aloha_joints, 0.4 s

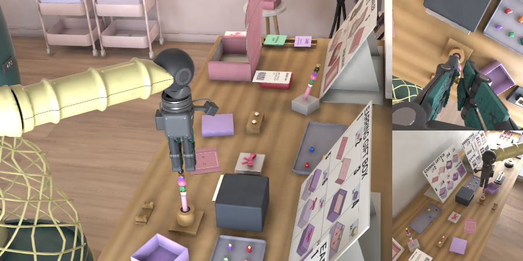R joints 106 54 73 99 98 85 37, 768 -321 183, 0 0 -100, 11 -99 0, 11. Torso joints 605. Camera 1055 -1343 945, -20 82 -54, 98 19 -8
[1.850, 0.940, 1.271, 1.726, 1.719, 1.478, 0.648, 0.10, 0.605]

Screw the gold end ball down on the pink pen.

[1.850, 0.943, 1.268, 1.727, 1.712, 1.479, 1.068, 0.09, 0.607]
